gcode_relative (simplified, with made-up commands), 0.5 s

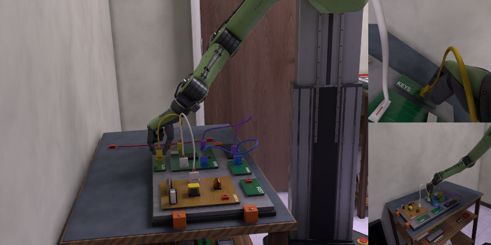R 366 -608 845, 2 -9 -100, 17 -98 9, 5, tips 15 34 124, 15 62 125, 7 45 62, -10 43 56. Base. Camera 1546 -378 1271, -96 -12 -27, -11 99 -5

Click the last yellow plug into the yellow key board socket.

G91 G1 X0.0 Y0.0 Z0.0 A0.0 B0.0 C0.0 S0.0
